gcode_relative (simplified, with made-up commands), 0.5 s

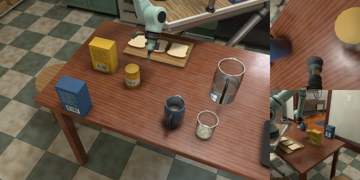R 540 393 169, 38 42 -82, 28 -90 -33, 40. Camera 872 1164 924, -21 -63 -75, -93 37 -4

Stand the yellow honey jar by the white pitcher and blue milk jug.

G91 G1 X59.9 Y-41.2 Z-28.6 A-7.7 B6.8 C-7.8 S40.0
